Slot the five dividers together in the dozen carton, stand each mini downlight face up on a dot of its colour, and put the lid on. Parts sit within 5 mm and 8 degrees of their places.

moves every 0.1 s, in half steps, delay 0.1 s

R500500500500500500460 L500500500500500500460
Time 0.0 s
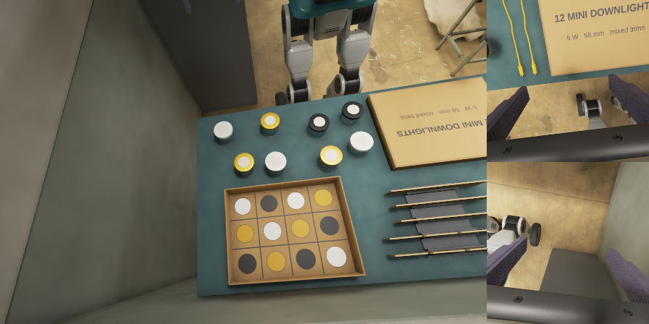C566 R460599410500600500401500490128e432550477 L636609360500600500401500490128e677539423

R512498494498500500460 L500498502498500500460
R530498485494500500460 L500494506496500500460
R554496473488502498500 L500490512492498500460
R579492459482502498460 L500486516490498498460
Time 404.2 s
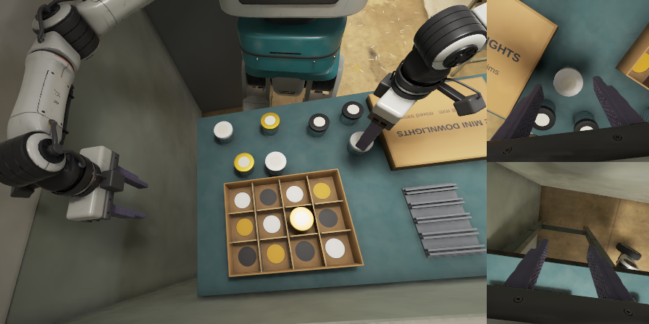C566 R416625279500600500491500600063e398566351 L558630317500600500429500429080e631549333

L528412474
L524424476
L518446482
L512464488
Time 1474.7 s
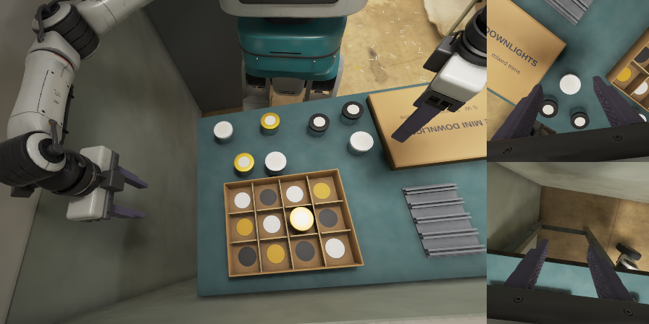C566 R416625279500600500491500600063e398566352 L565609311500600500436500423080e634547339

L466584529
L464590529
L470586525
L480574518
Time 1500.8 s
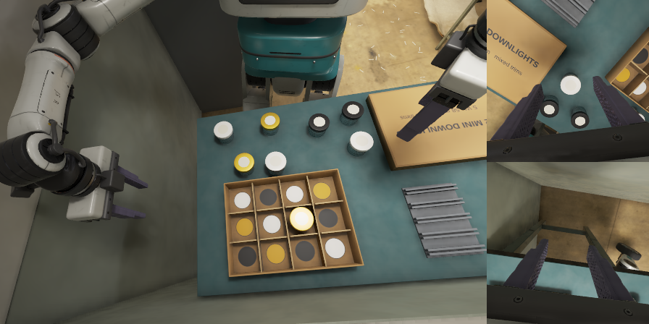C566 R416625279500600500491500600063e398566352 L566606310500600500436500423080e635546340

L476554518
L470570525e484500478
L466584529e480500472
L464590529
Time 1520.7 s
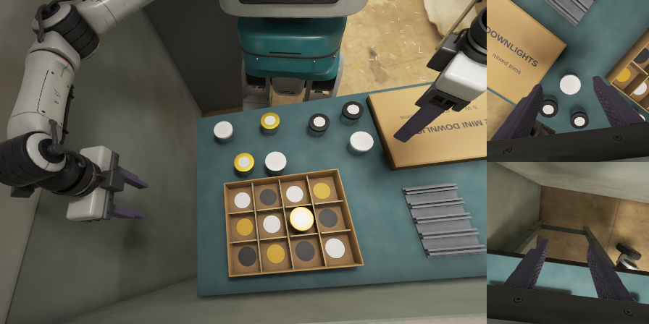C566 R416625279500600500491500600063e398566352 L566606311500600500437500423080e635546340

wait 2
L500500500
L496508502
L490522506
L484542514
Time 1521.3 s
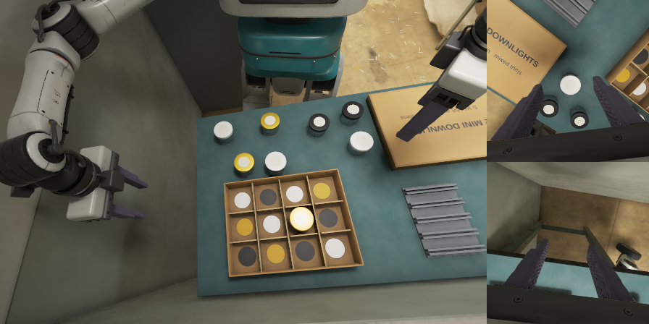C566 R416625279500600500491500600063e398566352 L566606310500600500437500423080e635546340

L474562520
L468578527e486502476
L464590529e477502468
L468590527e475508464
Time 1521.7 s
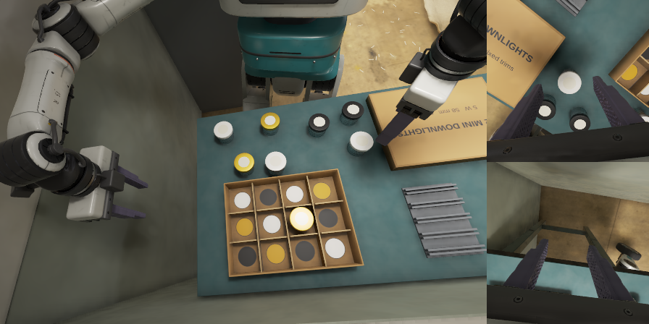C566 R416625279500600500491500600063e398566352 L561619315501600500437500423080e632546336

L474580522500502502500
L482564514
L492548508
L498530502
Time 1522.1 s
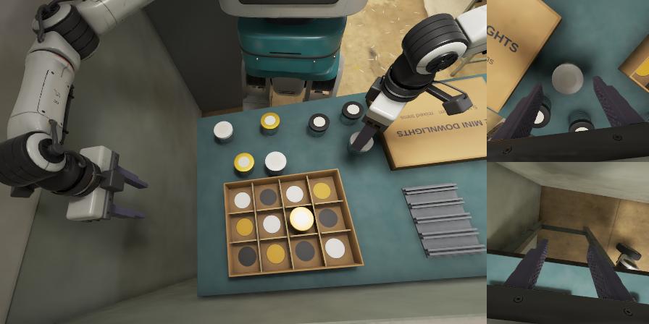C566 R416625279500600500491500600063e398566351 L555637319500600500436500423080e627549328

L498512500
hold
hold
hold
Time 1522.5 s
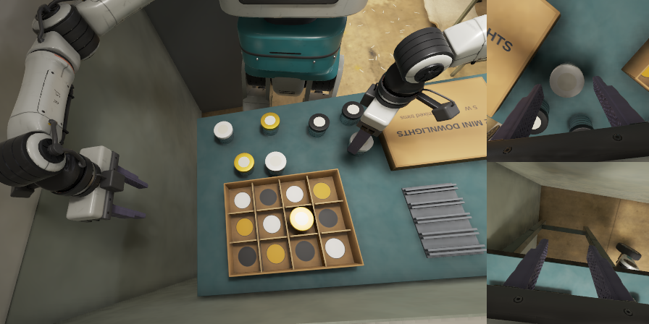C566 R416625279500600500491500600063e398566351 L555641320500600500436500423080e626550327

L506484496
L512466492
L518446486
L524430480
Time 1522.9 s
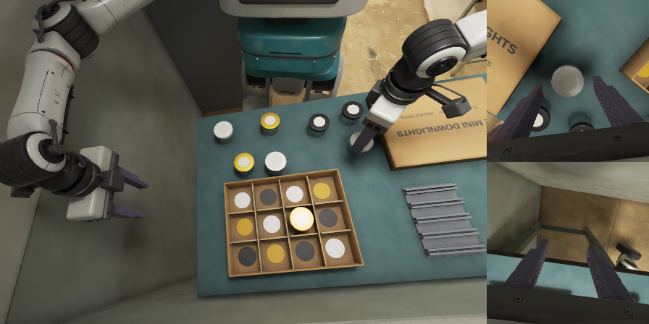C566 R416625279500600500491500600063e398566351 L557636319500600500436500423080e628550329

L528414476
L532406473
L530412475
L526426480
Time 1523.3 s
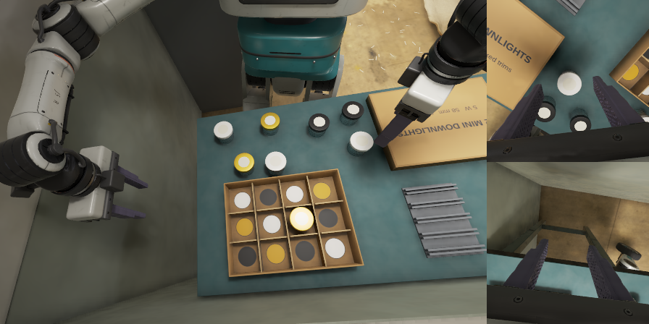C566 R416625279500600500491500600063e398566352 L563617313499600500436499423080e634549337

L518444484
L512462490
L506482496
hold
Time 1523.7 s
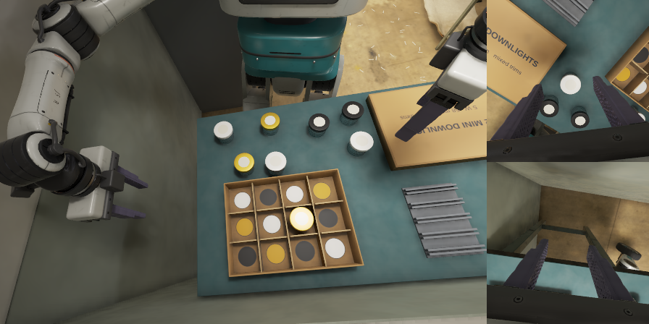C566 R416625279500600500491500600063e398566352 L566606310499600500436500423080e635547340

hold
L494516504
L486534510e494496494
L478554518
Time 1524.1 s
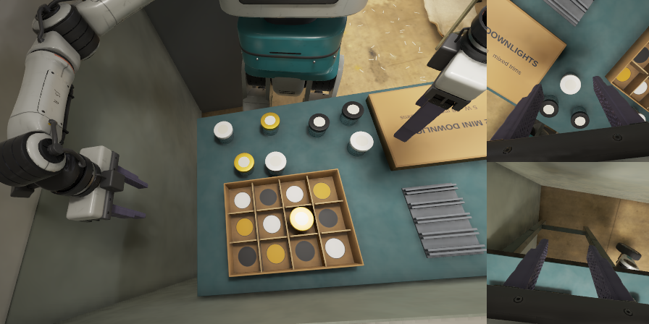C566 R416625279500600500491500600063e398566352 L565608311500600500436500423080e635547340

L470570525
L466586529
L466592529500500500500
L470586525e473506462
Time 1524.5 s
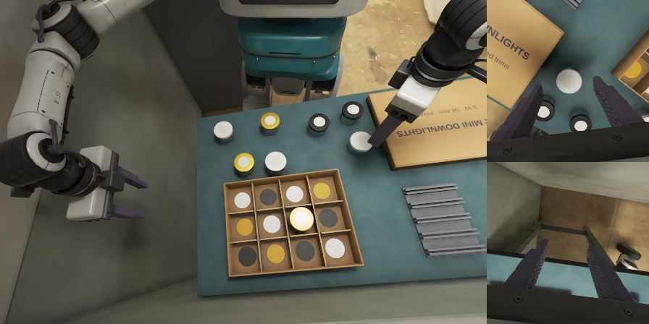C566 R416625279500600500491500600063e398566351 L559625316500600500436500423080e632548335

L478574518
L488556510
L496538504
L498518500
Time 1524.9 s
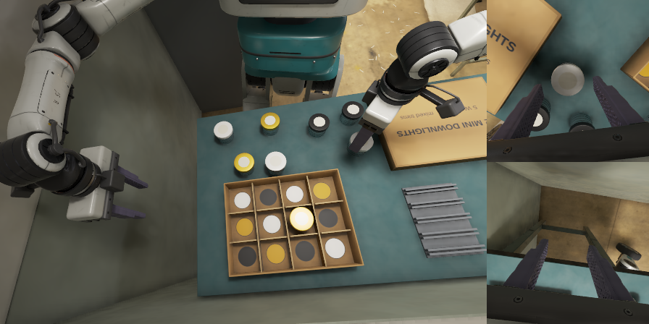C566 R416625279500600500491500600063e398566351 L555639320500600500436500423080e627550328

hold
L500500500
L500500500
L500498500
L504486496
L510468492
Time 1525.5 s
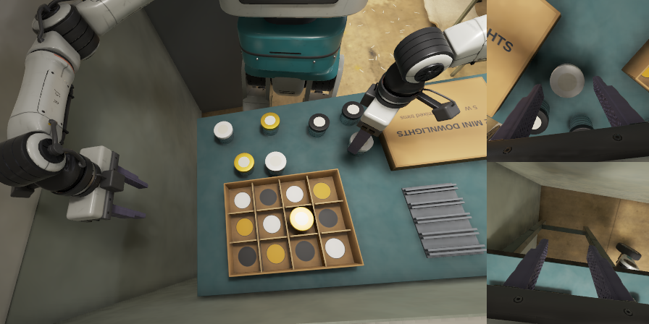C566 R416625279500600500491500600063e398566352 L555641320500600500436500423080e626551327

L518446486
L524430480
L530414475e523484538
L532406473e521482536
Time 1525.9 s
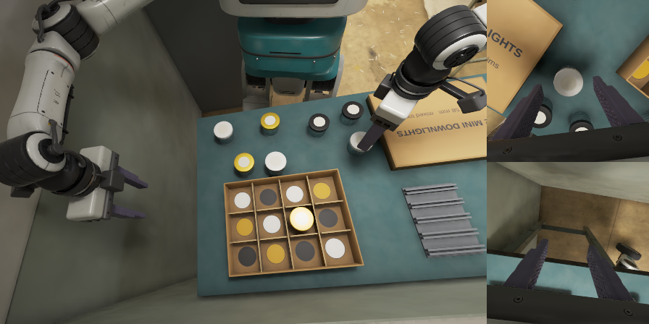C566 R416625279500600500491500600063e398566352 L558630317500600500436500423080e631550333

L530412475e514486528
L526426480
L520444484
L512464490
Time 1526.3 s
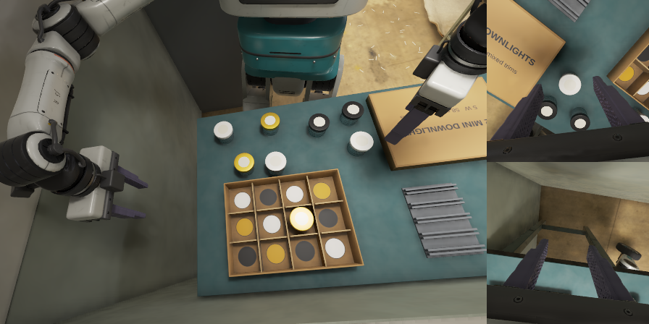C566 R416625279500600500491500600063e398566352 L565611312500600500436500423080e635547340

L506482496
hold
hold
hold
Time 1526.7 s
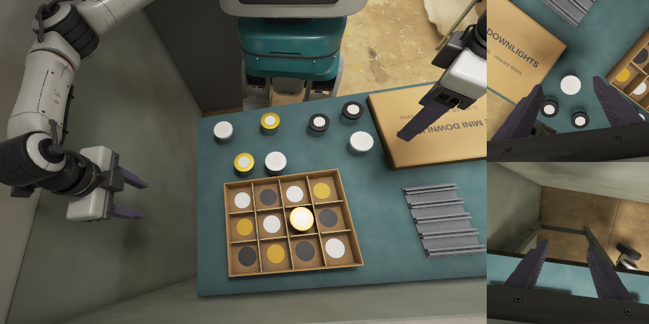C566 R416625279500600500491500600063e398566352 L566606310500600500436500423080e635546340

L494516504
L486534510
L476554518
L470570525e488502480
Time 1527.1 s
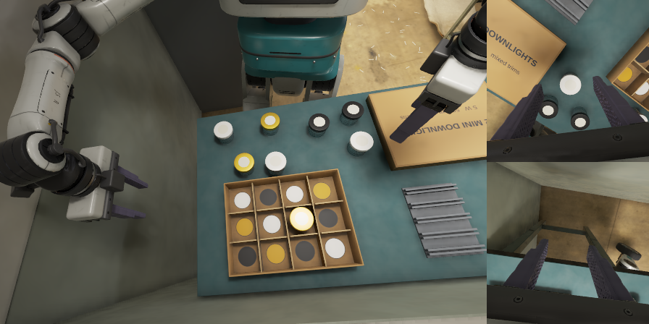C566 R416625279500600500491500600063e398566352 L564611312500600500436500423080e634547339

L466584529e482502472
L467592531e475508464
L470586525e477514464
L478574518e477514468
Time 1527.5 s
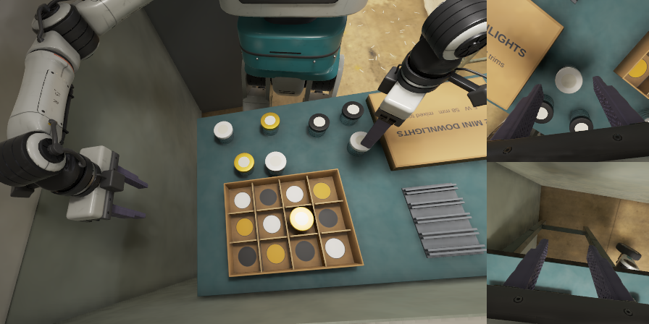C566 R416625279500600500491500600063e398566352 L557630318501600500436501423080e630547333

L488556510
L494538504
L498520502
hold
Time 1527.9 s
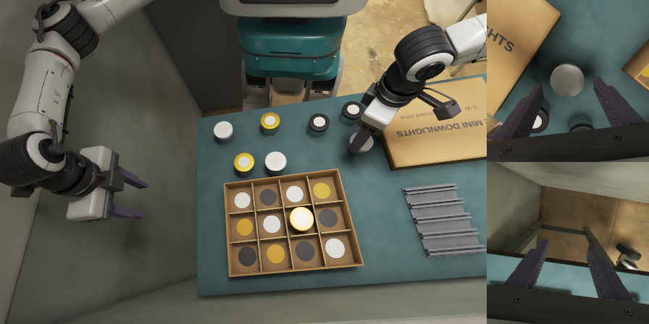C566 R416625279500600500491500600063e398566352 L555641320500600500436500423080e626550327

L500500500
hold
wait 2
L506484496
L512466490
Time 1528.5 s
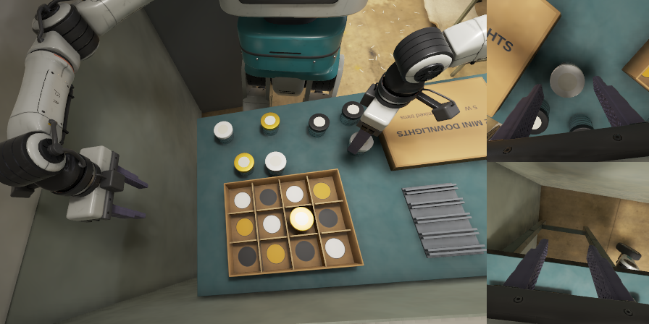C566 R416625279500600500491500600063e398566352 L555641320500600500436500423080e626551327

L518446486
L522430482
L528414476
L532406473e521484536
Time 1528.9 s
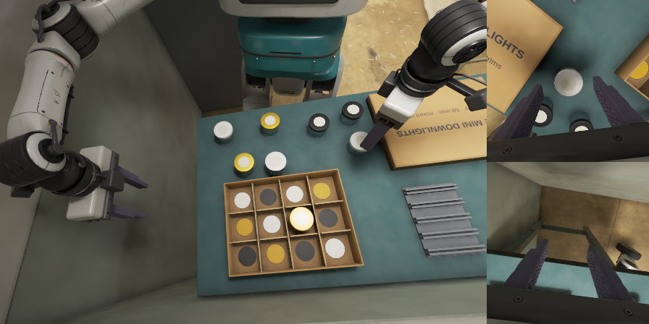C566 R416625279500600500491500600063e398566352 L559627316500600500436500423080e631549333

L530412475e515482530
L526426480
L520446484
L512464490
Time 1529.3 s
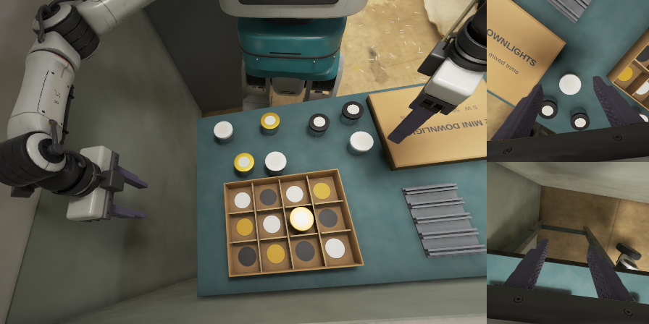C566 R416625279500600500491500600063e398566352 L565609311499600500436500423080e635547340

L506482496
hold
hold
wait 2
L492514504
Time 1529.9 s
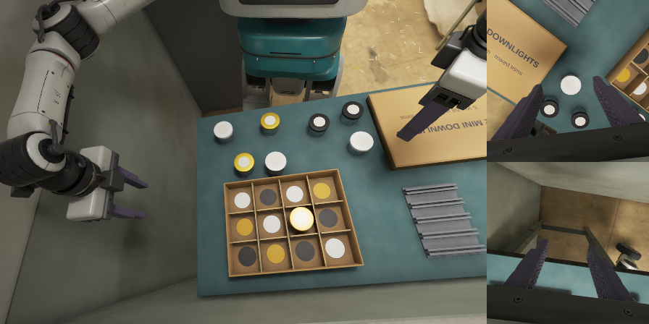C566 R416625279500600500491500600063e398566351 L567606310500600500436500423080e635546340

L486532510
L478554518
L470572525
L466584527e482500472
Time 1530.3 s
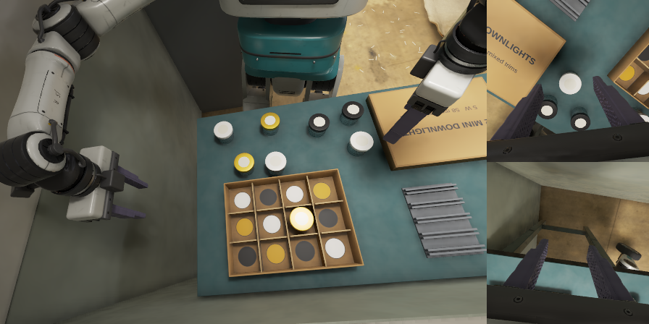C566 R416625279500600500491500600063e398566351 L563615313500600500436500423080e634547338

L464590529
L470586525
L478574518
L488556510
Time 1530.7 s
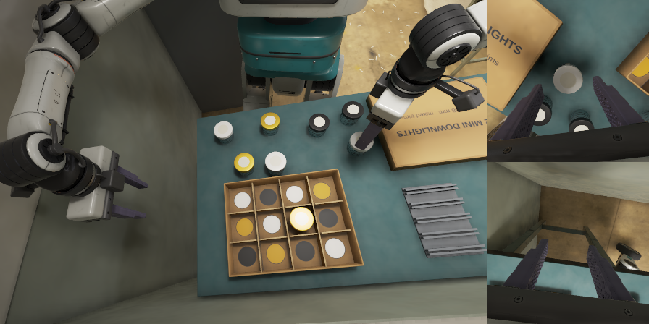C566 R416625279500600500491500600063e398566351 L556634319501600500436501423080e628548331

L494538506
L498520502
hold
hold
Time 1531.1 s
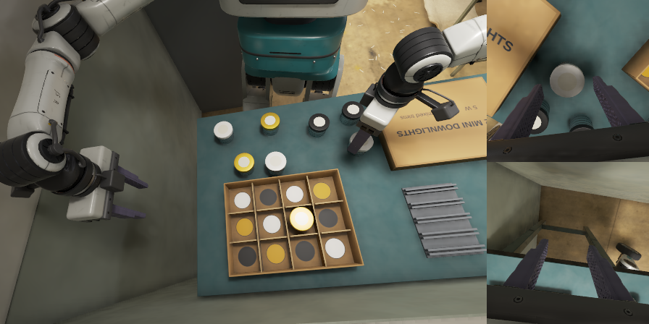C566 R416625279500600500491500600063e398566351 L555641320500600500436500423080e626551327

hold
hold
L506484496
L512466490
L518448484e518484528
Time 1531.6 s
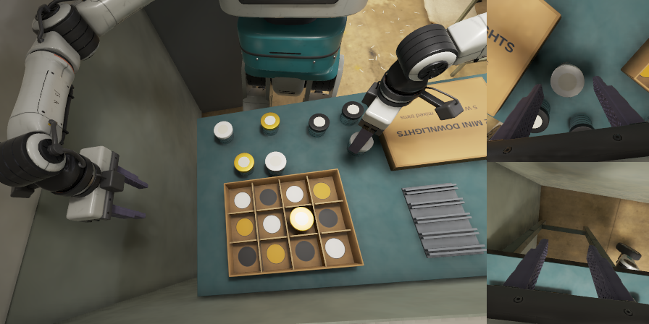C566 R416625279500600500491500600063e398566352 L556638319500600500436500423080e627551328

L522430480
L528414476
L532406473
L530412475
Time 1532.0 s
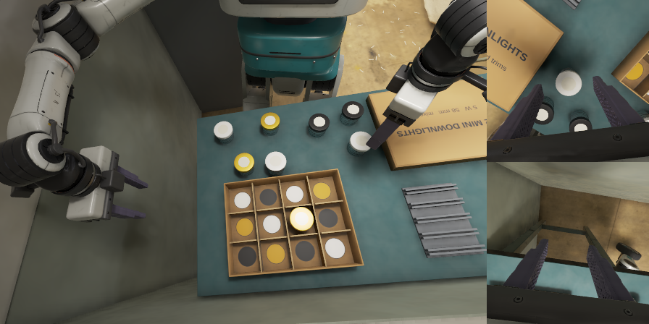C566 R416625279500600500491500600063e398566352 L561622314500600500436500423080e632548335

L526424480
L520444486e504488512
L514464490e500486508
L506482494
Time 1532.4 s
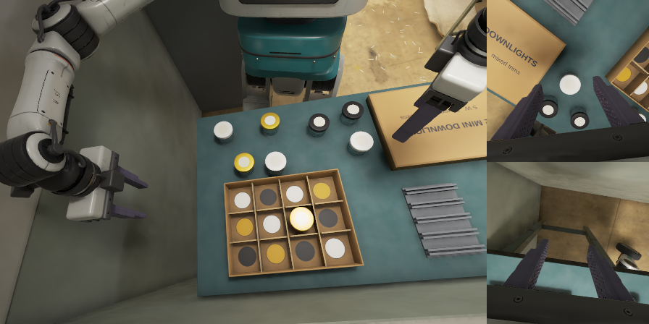C566 R416625279500600500491500600063e398566352 L566607311500600500436500423080e635547340

L502496498
hold
hold
L494516506
L486532512
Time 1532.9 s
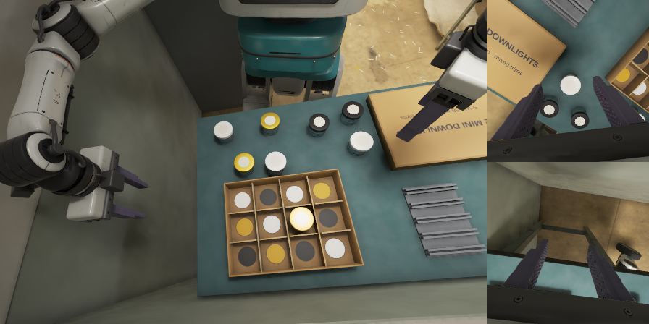C566 R416625279500600500491500600063e398566352 L566606310500600500436500423080e635545340

L478552518
L470570523
L466586527
L465592531e475504464
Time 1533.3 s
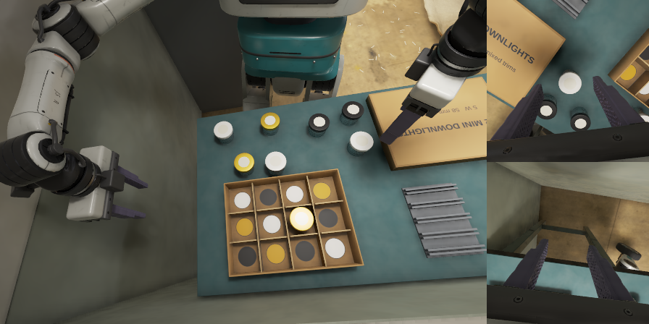C566 R416625279500600500491500600063e398566352 L562617314500600500436500423080e633547337

L470586527
L478572518
L488556510
L496538504
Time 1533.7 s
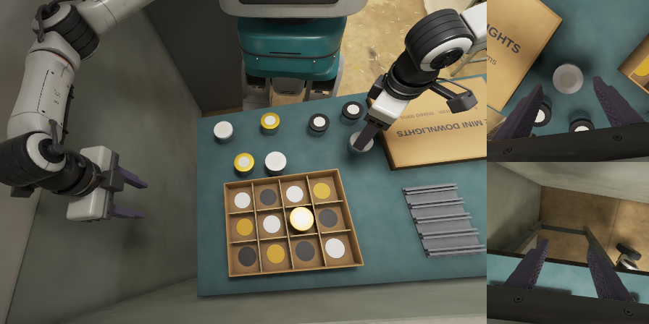C566 R416625279500600500491500600063e398566351 L555635319501600500436500423080e627549329

L498520500
hold
L500500500
hold
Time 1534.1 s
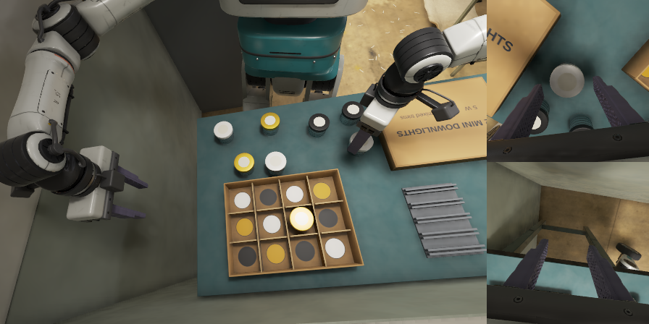C566 R416625279500600500491500600063e398566351 L555641320500600500436500423080e626551327

L502496500
L504484496
L510468492
L518448486e518486528
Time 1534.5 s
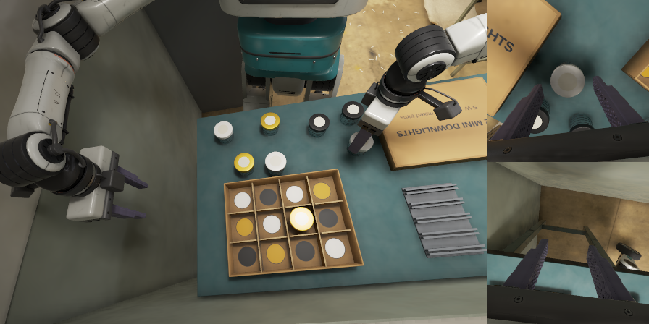C566 R416625279500600500491500600063e398566352 L555639320500600500436500423080e627550328

L524430480e525484536
L530414475e527486540
L532406473
L530412475
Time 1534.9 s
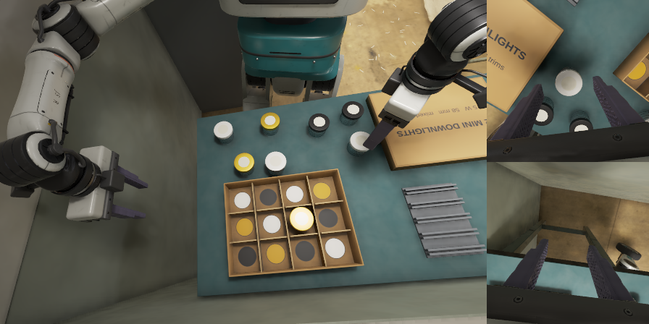C566 R416625279500600500491500600063e398566352 L560625315500600500436500423080e632548336

L526426480
L518446484
L512464490
L506482496
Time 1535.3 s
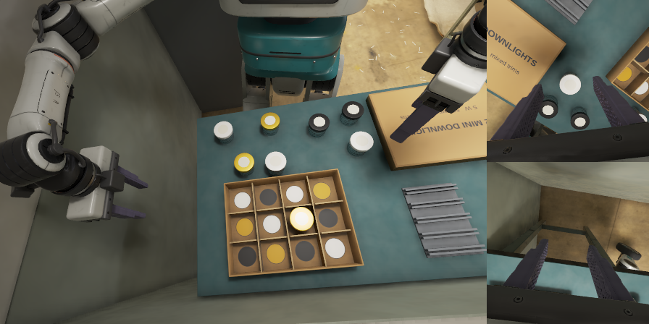C566 R416625279500600500491500600063e398566352 L566608311500600500436500423080e635546340

hold
L500500498
hold
L498504500
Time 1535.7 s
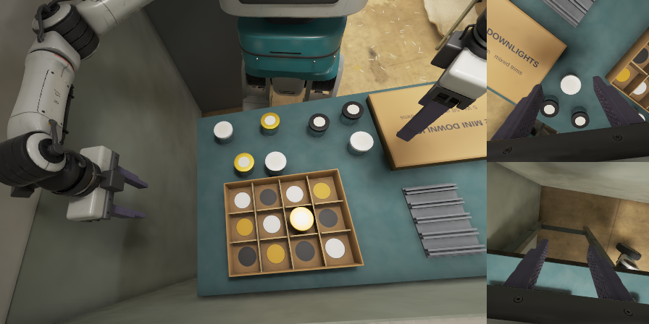C566 R416625279500600500491500600063e398566352 L566606310500600500436500423080e635546340

L494516506
L488532512
L478552518e492500488
L470570525e486498480
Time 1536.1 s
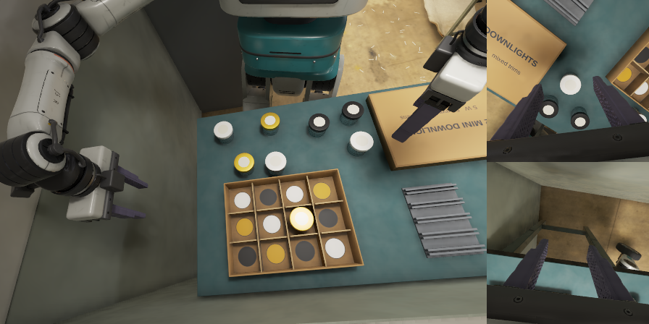C566 R416625279500600500491500600063e398566352 L565609311500600500436500423080e635546339

L466584527e482504472
L464592529e475510462
L470586525e475512462
L478574518e475514466
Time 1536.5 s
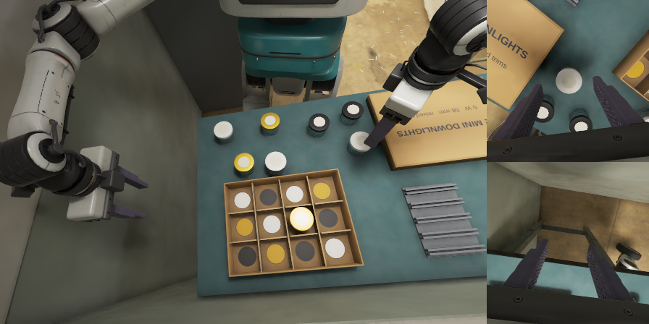C566 R416625279500600500491500600063e398566352 L558627317501600500436501423080e630547333

L488556510
L496538504
L498520502
hold
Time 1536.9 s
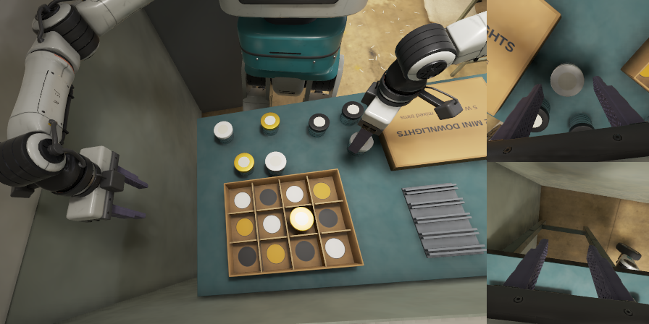C566 R416625279500600500491500600063e398566351 L555640320500600500436500423080e626550327

L500500500
hold
hold
hold
L506484496
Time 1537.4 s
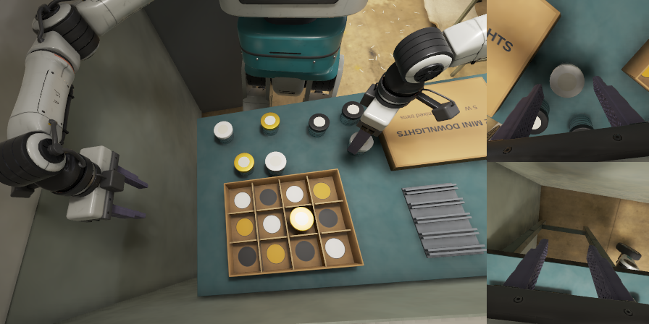C566 R416625279500600500491500600063e398566352 L555641320500600500436500423080e626550327

L512466492
L518446486
L524430480
L528414476
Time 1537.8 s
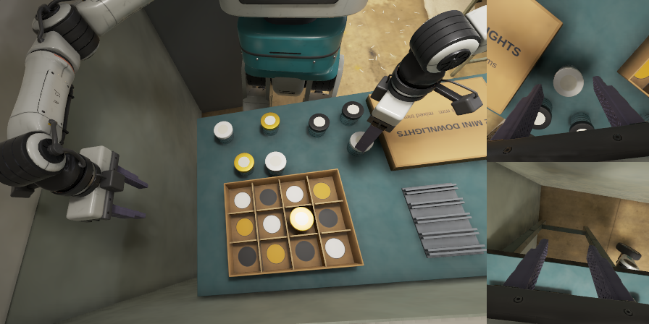C566 R416625279500600500491500600063e398566352 L558632317500600500436500423080e629549331

L530406473
L530412475
L526426480
L520446484
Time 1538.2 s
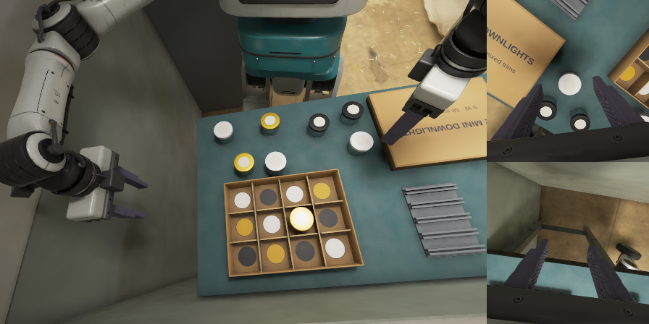C566 R416625279500600500491500600063e398566352 L564613312499600500436500423080e634548339

L512464490
L506482494
hold
L500500500
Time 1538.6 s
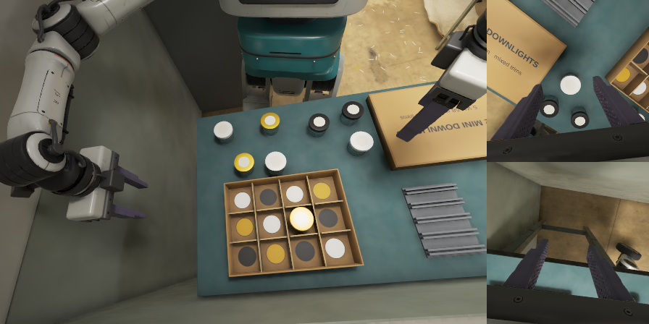C566 R416625279500600500491500600063e398566352 L566606310500600500436500423080e635547340

hold
L498502500
L494514504
L488532512
L478554518e494500490
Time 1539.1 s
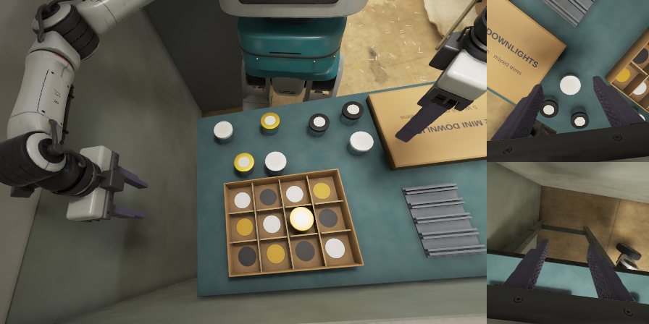C566 R416625279500600500491500600063e398566352 L566607311500600500436500423080e635547340

L470570525e490500482
L464584529e481506470
L465592531e477506464
L472586524
